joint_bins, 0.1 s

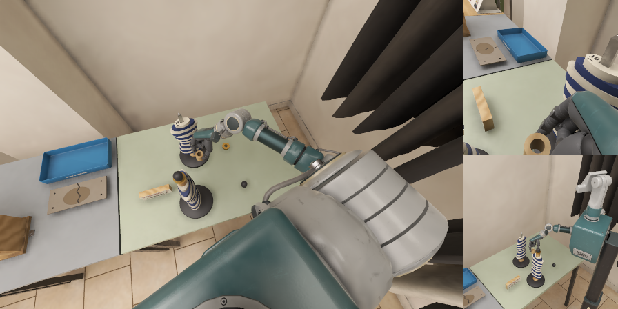R joints 3 37 -18 101 67 -55 -4, 447 -123 199, -20 44 -88, 91 42 1, 13, tips 16 26 124, 16 65 125, 6 44 64, -10 41 57, -21 41 51. Torso joints 911. Base. Head -34 63. Camera 104 -40 852, 37 -25 -89, -57 -82 0

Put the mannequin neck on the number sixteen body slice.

132 128 131 137 117 122 150 1 128 128 128 128 128 128 128 128 128 128 128 128 128 128 128 128 128 128 128 128 128
